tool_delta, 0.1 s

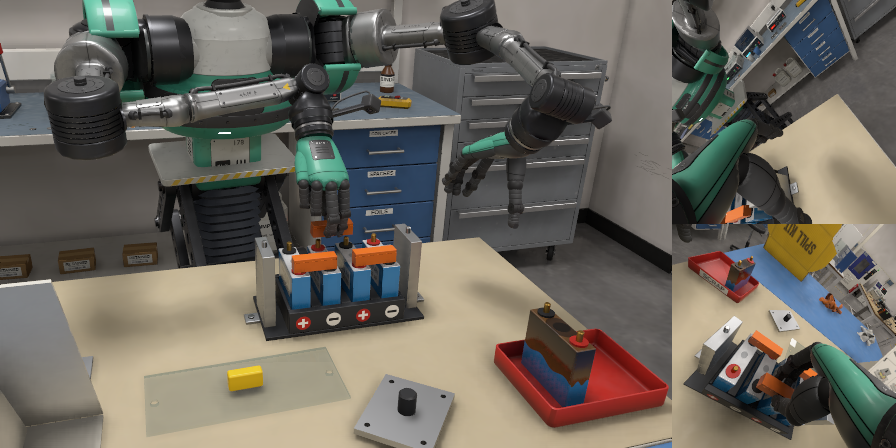R 2 380 871, 0 100 0, 26 0 -97, 12, tips 15 32 124, 24 59 125, 7 59 125, -10 43 56, -22 42 51. L 245 348 892, -11 99 1, 41 5 -91, 96, tips 15 18 120, 21 -108 123, 4 -113 122, -13 -113 118, -27 -105 101. Base. Camera 510, 1 40 92, 100 -2 0

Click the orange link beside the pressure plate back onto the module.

R500501503498500500488t502527489i497487495m499486494r500500500l500500500 L500500500t500501499i500495497m500500500r500499500l500498498 B500500500
